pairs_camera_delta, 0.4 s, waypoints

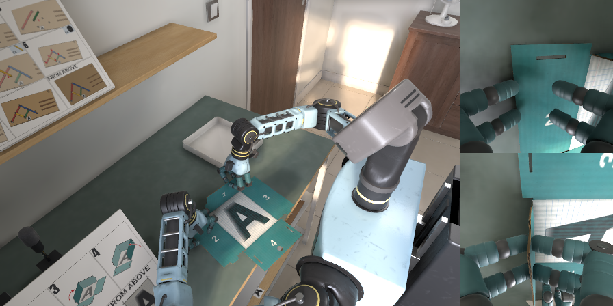R 11 118 1060, -15 83 54, 68 48 -55, 0, tips 19 -12 106, 19 2 105, -19 1 106, -19 -11 107. L -91 263 989, 23 57 79, 69 -67 28, 31, tips 19 23 109, 19 -25 109, -19 -25 109, -19 22 109. Base. Camera 1658, -3 -74 -67

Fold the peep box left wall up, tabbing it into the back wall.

R: position x=+0 y=+5 z=+3 rotation rx=-0.3 ry=+0.1 rz=-0.3 thumb thumb_x=+0 thumb_y=+2 thumb_z=-1 index index_x=+0 index_y=-2 index_z=+0 middle middle_x=+0 middle_y=-5 middle_z=-3 ring ring_x=+0 ring_y=+7 ring_z=-4 | L: position x=+6 y=-27 z=-15 rotation rx=+0.1 ry=+0.3 rz=-0.2 grip=-13 thumb thumb_x=+0 thumb_y=+0 thumb_z=+0 index index_x=+0 index_y=+3 index_z=+1 middle middle_x=+0 middle_y=+3 middle_z=+1 ring ring_x=+0 ring_y=+0 ring_z=+0 | base forward=+0 left=+0 turn_left=+0.0
